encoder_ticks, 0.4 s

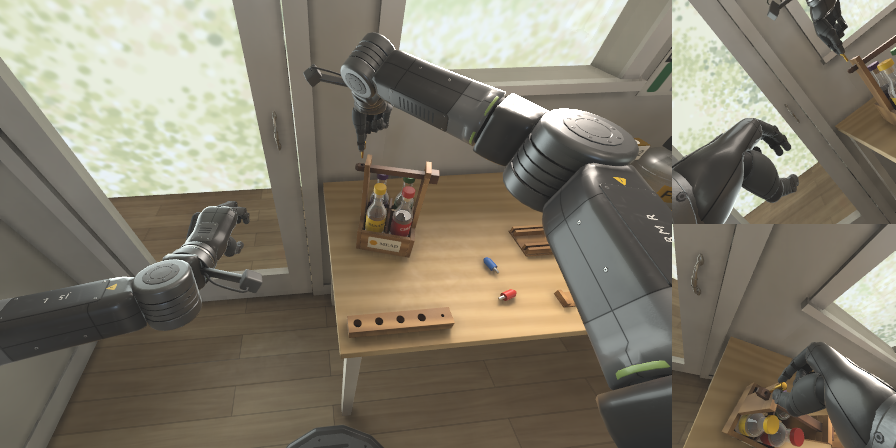R joints 94 16 -85 60 57 -80 63, 665 -122 306, 0 0 -100, 95 -31 0, 2, tips 15 35 124, 16 59 126, 6 44 71, -9 40 62, -21 39 57. L joints 64 56 -88 130 -8 -67 89, 482 155 220, 58 -8 -81, -80 11 -59, 36, tips 15 -21 124, 24 -72 126, 6 -72 125, -10 -40 66, -21 -39 59. Torso joints 380. Base. Head -5 46. Camera 74 -6 654, 69 -6 -72, -9 -100 0
3115,2236,1085,2733,2699,1139,2762,2,15,35,124,16,59,126,6,44,71,-9,40,62,-21,39,57,2777,2682,1046,3529,1959,1286,3060,36,15,-21,124,24,-72,126,6,-72,125,-10,-40,66,-21,-39,59,380,0,0,2048,1990,2571

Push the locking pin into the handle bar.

3112,2240,1082,2742,2694,1139,2767,0,15,37,124,16,56,125,6,44,70,-10,40,62,-21,39,57,2777,2682,1046,3529,1959,1286,3060,36,15,-20,124,24,-72,126,6,-72,125,-10,-40,66,-21,-39,59,380,0,0,2048,1990,2570
